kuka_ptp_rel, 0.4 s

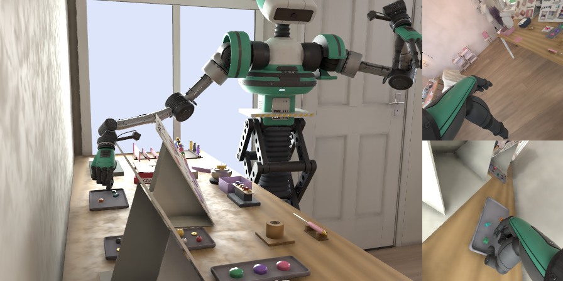R joints -10 40 49 58 67 -62 -61, 265 -701 17, -1 0 -100, 100 -9 -1, 9, tips 17 30 107, 18 64 108, 6 43 73, -10 40 66, -22 40 58. L joints 55 59 -18 123 65 -106 38, 434 275 439, 0 0 -100, -100 0 0, 96, tips 15 12 123, 21 -106 124, 4 -106 125, -13 -107 122, -28 -104 102. Torso joints 340. Base. Camera 1620 -643 391, -97 21 -15, 21 98 1

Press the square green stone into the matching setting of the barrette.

R: PTP_REL {A1 -0.13, A2 -0.82, A3 0.09, A4 0.83, A5 0.20, A6 0.12, A7 0.20}
R: GRIP(9.1)
R: SET_middle({middle_x 0.0, middle_y 0.6, middle_z 1.6})
R: SET_little({little_x 1.1, little_y -1.1, little_z 1.1})
